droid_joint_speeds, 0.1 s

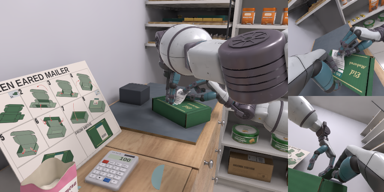R joints 13 -1 -2 104 148 -13 -137, 718 -127 109, 93 25 -28, 31 -11 94, 0, tips 22 47 153, 25 70 155, 9 54 79. L joints 86 22 -74 78 76 -68 -20, 765 -49 98, -6 19 -98, -31 93 20, 37, tips 22 -29 153, 30 -85 154, 6 -87 154. Torso joints 512. Base. Camera 466 859 422, 40 -86 -31, -90 -43 1

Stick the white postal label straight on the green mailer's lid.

[0.02, 0.02, 0.00, 0.00, 0.00, 0.02, 0.02, 0.94, -0.001, -0.026, -0.005, 0.000, 0.000, 0.000, 0.000, 0.000, 0.042, 0.00, 0.00, 0.00, -0.01, 0.00, 0.00, 0.00, 0.66, 0.000, 0.000, 0.000, 0.000, 0.000, 0.000, 0.000, 0.000, 0.000, 0.000, 0.000, 0.000, 0.00]
